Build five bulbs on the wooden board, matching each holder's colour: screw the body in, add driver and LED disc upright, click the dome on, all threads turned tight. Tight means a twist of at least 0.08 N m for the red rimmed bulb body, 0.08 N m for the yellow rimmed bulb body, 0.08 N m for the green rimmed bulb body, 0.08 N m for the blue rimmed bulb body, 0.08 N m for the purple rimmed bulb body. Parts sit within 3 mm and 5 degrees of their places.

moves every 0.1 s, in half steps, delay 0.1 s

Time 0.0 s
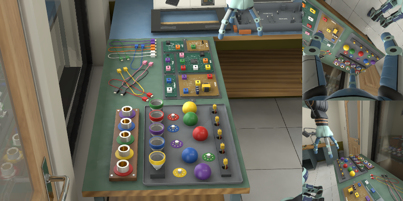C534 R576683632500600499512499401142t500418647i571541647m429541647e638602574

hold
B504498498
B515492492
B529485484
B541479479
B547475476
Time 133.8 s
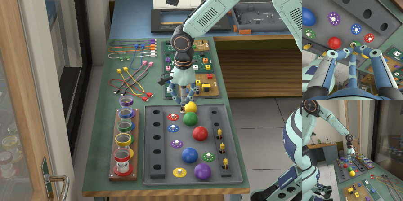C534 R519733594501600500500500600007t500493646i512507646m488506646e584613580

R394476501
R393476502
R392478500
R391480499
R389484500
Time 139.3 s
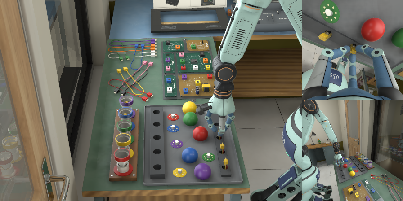C534 R557752574500600500501500600015t500485646i515508646m487508647e590608573

Rt500504500
Rt500501499i498499499m503498498
Rt500504497i494496496m507496495
R500496500t500507496i490494494m511494493
R500480500t500508496i490494494
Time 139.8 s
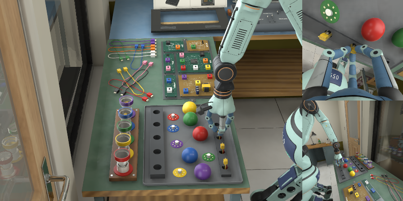C534 R557752574500600500501500600011t500487646i513507646m489506646e590608573

R494462501i490495495
R461452500
R426448499
R403454500
R396464500
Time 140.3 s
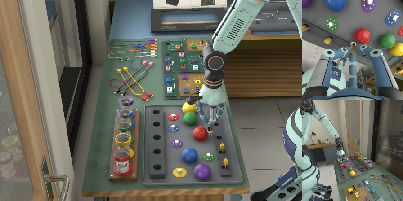C534 R546740574500600500500500600010t500488646i513507646m489506646e596605573

R392468500
R392470500
R394474501
R394474501
R393476499
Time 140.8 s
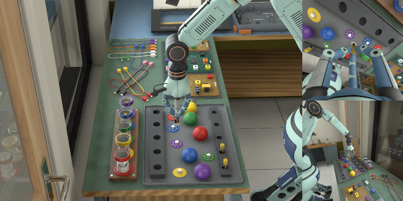C534 R516732574501600500500500600010t500488646i513507646m489506646e584612573

R393476499
R392478500
R390480501
R390486501
R396494500
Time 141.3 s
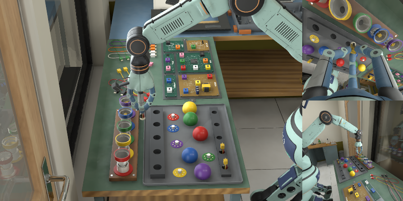C534 R483726574501600500500500600010t500488646i513507646m489506646e564631574

R428512500
R462532499
R486544499
R496550500
R500546500
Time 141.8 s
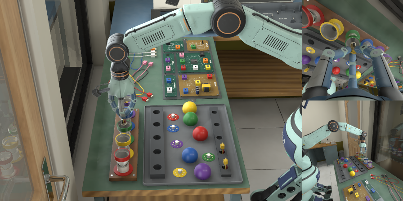C534 R473735574501600500500500600010t500488646i513507646m489506646e555644574

R500536500
R500526500
R500518500
R500508500
hold
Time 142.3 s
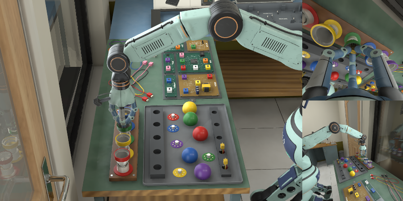C534 R473741574500600500500500600010t500488646i513507646m489506646e554647574

hold
R500498500t500505498i492497497m508496496
R500496500t500502499i497499499m503499499
R500490500t500499500i501500500m499501500
R500484500t500497500i503501500m497502500
R500476500t500495500i504502500m496502500
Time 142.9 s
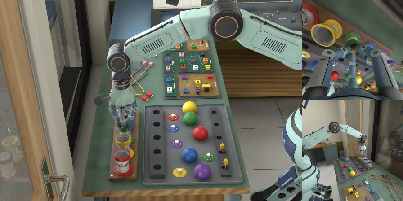C534 R473740574500600500500500600013t500486646i514508646m488506647e555646574

R506472499t500488501i510506500m489507500
R541472490t500490501i507505500m491506500
R577476481
R600486477
R606498476
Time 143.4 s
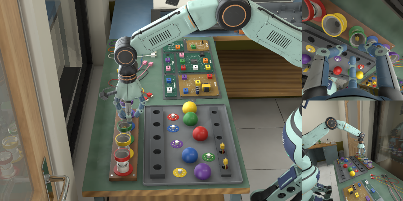C534 R481734572500600500500500600034t500475647i522513646m479513646e561635573

R606504476
R608506475
R608508475
R609510476
R608512475
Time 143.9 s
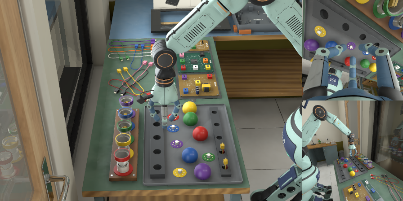C534 R511734565499600500500500600036t500474647i523513646m478513646e579616570

R606514476
R608514475
R606516476
R603522475
R599528475
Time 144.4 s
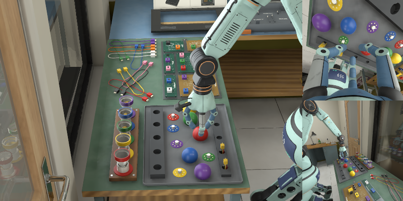C534 R544739558499600500500500600036t500474647i523513646m478513646e596605568

R569532483
R537534492
R514522496
hold
R500502500
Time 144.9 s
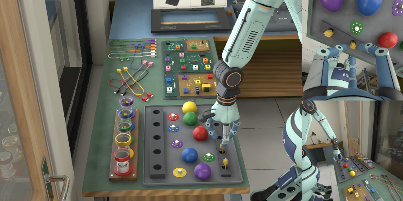C534 R557745555500600500501500600036t500474647i523513646m478513646e596605566

hold
R500502500t500505500i497498500m504497500
R500516500
R500530500t500505500i497498501m504497500
R497528499t500505500i497498500m504498500
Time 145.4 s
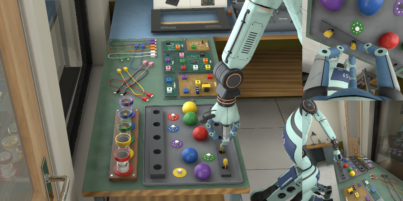C534 R557748555500600500501500600029t500479647i520512646m481511647e593607565

R498518501t500505500i496498500m504498500
R500510500t500505500i495498500m504498500
Rt500505500i496498500m504498500
Rt500505500i496497500m504498500
Rt500505500i496497500m504497500
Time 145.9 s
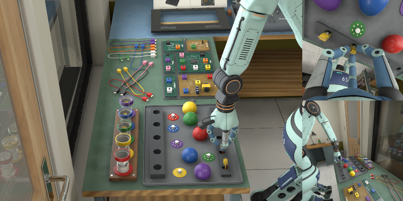C534 R557752555500600500501500600017t500485647i515509647m485508647e590609565

Rt500505500i496497500m505497500
Rt500501500i499500500m501499500
Rt500504498i495497497m505497497
Rt500507496i491495495m509495494
R500496500t500509495i488494493m512494493
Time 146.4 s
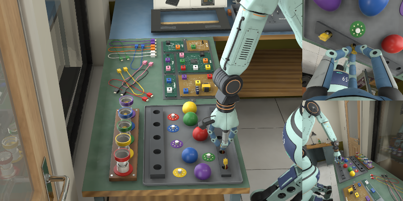C534 R557752555500600500501500600011t500489647i513507647m488507647e590609565

R500480500i489494494
R494462501
R462452501t500507496
R424448500
R403454500
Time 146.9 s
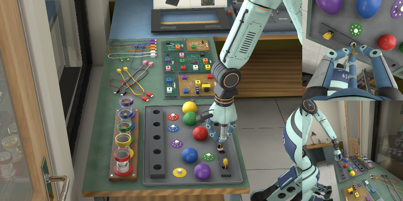C534 R553744555500600500500500600008t500491646i512507646m489506646e595606566

R396462500
R394470501
R394472501
R393472499
R393474499
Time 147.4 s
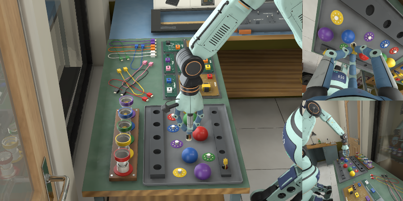C534 R522733555501600500500500600008t500491646i512507646m489506646e584613566

R394476501
R393476502
R392478500
R392480500
R391486499
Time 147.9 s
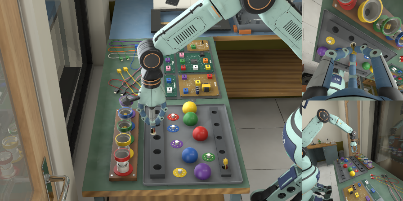C534 R495727555501600500500500600008t500491646i512507646m489506646e571623566

R396494500
R428514500
R463532500
R486542499
R496548500
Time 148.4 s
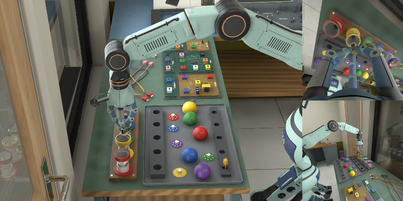C534 R474729555501600500500500600008t500491646i512507646m489506646e556643565

R500546500
R500538500
R500528500
R500516500
R500506500
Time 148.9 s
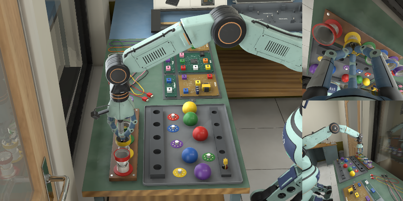C534 R473741555500600500500500600008t500491646i512507646m489506646e554647564

R500502500
hold
hold
R500498500t500503498i494497497m506498497
R500496500t500500501i499500500m501500500
R500490500t500498500i502501500m498501500
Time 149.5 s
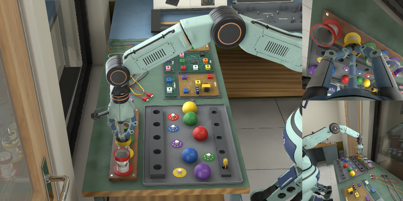C534 R473741555500600500500500600008t500490646i512507646m489506646e554647564

R500484500t500496500i504502500m497502500
R500476500t500488499i509505499m491505499
R506472499t500486500i511507500m489506500
R541472490i506504500m492505500
R577476481
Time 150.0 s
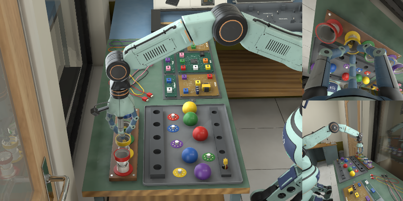C534 R475736554500600500500500600032t500477646i522512646m479512646e558641564

R600486477
R606498476
R606504476
R608508475
R608510475
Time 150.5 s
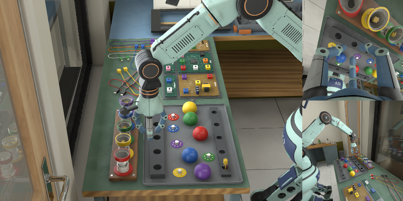C534 R499733549499600500500500600036t500474646i523513646m477513646e572623563

R610510474
R608510475
R606512476
R606514476
R605516474
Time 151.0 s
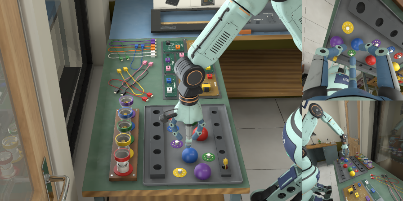C534 R529736542499600500501500600036t500474646i523513646m477513646e587611561

R605522474
R598526478
R570532485
R536536491
R516524495
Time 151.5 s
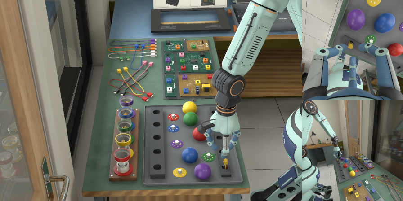C534 R555742536499600500500500600036t500474646i523513646m477513646e596606559

R503508498
hold
hold
R498516501t500504500i496498500m504498500
R498532501
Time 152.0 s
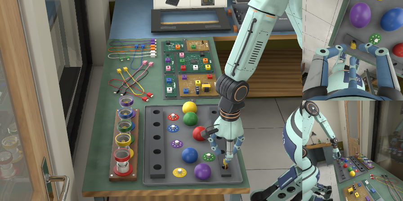C534 R557746535500600500501500600036t500474646i523513646m477513646e594607558

R500530500t500504500m504498500
R499518498t500504500i496498500m504497500
R500508500t500504500i496498500m504498500
Rt500504500i496498500m504498500
Rt500504500i496498500m504498500
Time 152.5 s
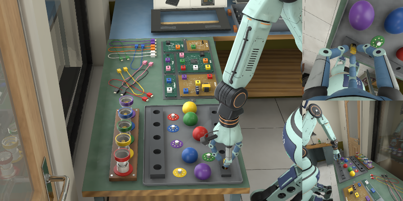C534 R557752535500600500500500600024t500481646i517510646m483510646e589611556

Rt500504500i496498500m504497500
Rt500504500i496498500m504497500
Rt500504500i496497500m504497500
Rt500504500i500499500m501500500
Rt500502499i496498498m504498498
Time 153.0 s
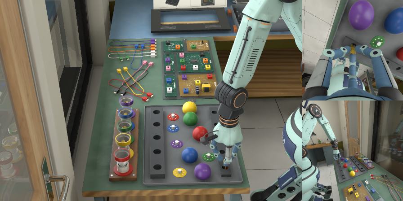C534 R557752535500600500501500600013t500486647i513508647m487507647e589611556

R500498500t500505497i492496495m509495495
R500482500t500507496i488494493m512493493
R493462500
R461450500t500506497
R427448501i490495495
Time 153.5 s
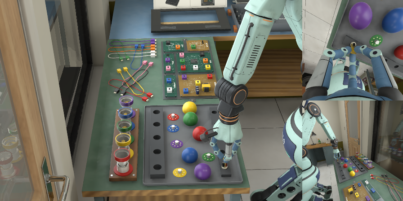C534 R556747535500600500501500600010t500488646i512507646m488506646e593608558

R403454500m511495494
R396462500
R394468501
R394472501
R394474501
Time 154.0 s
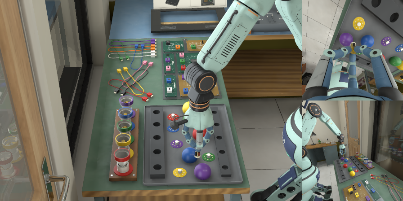C534 R531736535501600500500500600010t500488646i512506646m489506646e588611559

R392474500
R392476500
R393476499
R392478500i489496495
R392480500
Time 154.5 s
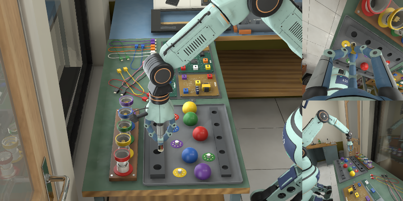C534 R502729535501600500500500600010t500488646i512506646m489506646e573623558

R389486500
R396494500
R427512501
R463532500
R486544499
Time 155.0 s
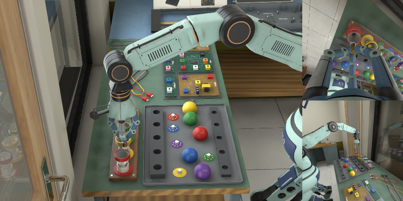C534 R475727535501600500500500600010t500488646i512507646m489506646e557645556

R495550499
R499546498
R500536500
R500526500
R500518500
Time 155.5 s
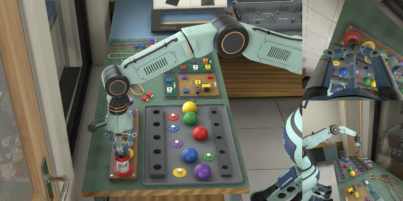C534 R473740535500600500500500600010t500488646i512507646m489506646e554651555

hold
hold
hold
Rt500503498i494498497m506498497
R500496500t500500499i499500500m501500500
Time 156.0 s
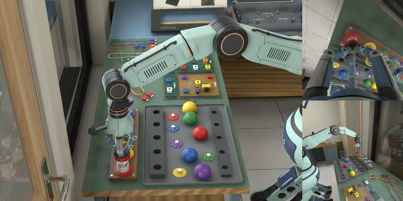C534 R473741535500600500500500600010t500488646i512507646m488506646e554652555

R500490500t500498500i502501500m498501500
R500484500t500496500i504502500m497502500
R500478500500502500500t500490501i508505500m492505500
R505472504500504500500i508505500
R532476523500506500500i505503500
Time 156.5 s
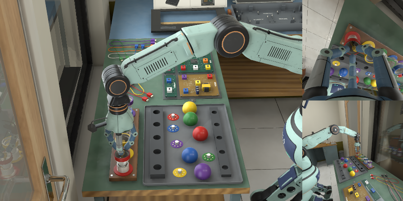C534 R473736536500600500502500600027t500479646i519511646m482510646e555649555

R561484546500508500500t500497500
R578500559500508500500
R581514564500508500500
R581522564500510500500
R583526563500510500500
